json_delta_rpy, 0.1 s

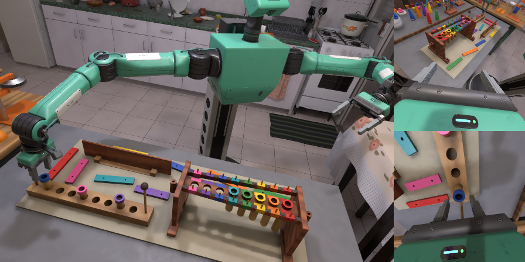R 358 -888 128, -7 -12 -99, 87 -50 0, 50. L 544 185 358, 6 -81 -59, -100 -7 0, 110. Base. Camera 1070 -603 811, -75 29 -60, 29 95 10

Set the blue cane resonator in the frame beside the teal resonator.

{}
